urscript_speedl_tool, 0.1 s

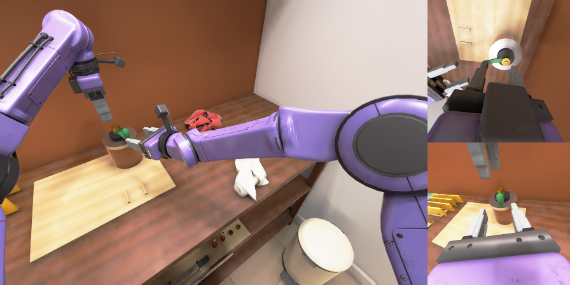R -220 344 424, -81 26 52, 54 -1 84, 52. L -332 295 484, 0 100 0, -51 0 86, 50. Base. Camera 531, 0 65 76, 100 0 0

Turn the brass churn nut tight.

halt
